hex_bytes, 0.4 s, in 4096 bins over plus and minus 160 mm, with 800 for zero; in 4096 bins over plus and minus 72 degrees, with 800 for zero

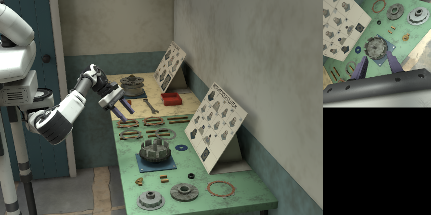R -145 613 1427, 64 76 -10, -45 26 -85, 49. Base. Camera 848, 0 38 93, 100 1 0

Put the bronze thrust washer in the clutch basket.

9B4B58B0E78786F87F8DD800800800
